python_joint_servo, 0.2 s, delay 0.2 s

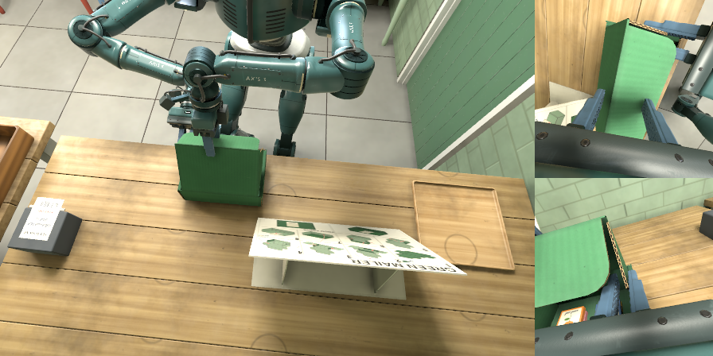R joints 77 41 -107 127 -10 -80 103, 499 -98 131, 95 13 -28, 13 -99 -2, 14. L joints 100 11 -89 88 86 -93 -4, 488 -8 202, 24 4 -97, -96 -16 -24, 55. Torso joints 334. Base. Camera 820 210 829, -40 -9 -91, -25 97 2
right.servo_j([1.346, 0.709, -1.873, 2.225, -0.170, -1.394, 1.794])
right.gripper.move(0.014)
left.servo_j([1.743, 0.200, -1.547, 1.538, 1.496, -1.619, -0.076])
left.gripper.move(0.055)
torso.move(0.334)
base.move(0.000, 0.000, 0.000)

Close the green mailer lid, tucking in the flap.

right.servo_j([1.338, 0.746, -1.880, 2.303, -0.197, -1.424, 1.776])
left.servo_j([1.742, 0.201, -1.551, 1.539, 1.492, -1.618, -0.074])
